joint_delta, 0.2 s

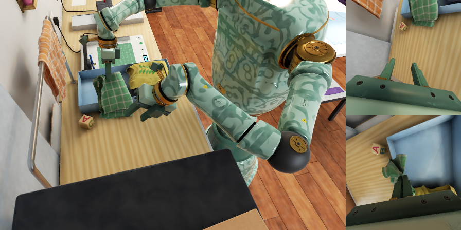R joints 81 39 -72 89 109 -100 89, 560 -187 133, 20 20 -96, -17 -96 -23, 3. L joints 86 44 -73 112 89 -82 -13, 542 120 219, 55 -35 -76, -78 14 -62, 44. Torso joints 392. Base. Camera 649 605 795, -27 -58 -76, -91 41 1

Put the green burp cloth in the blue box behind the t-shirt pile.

R470527509507477528466497 L500500500500500499501500 B500500500
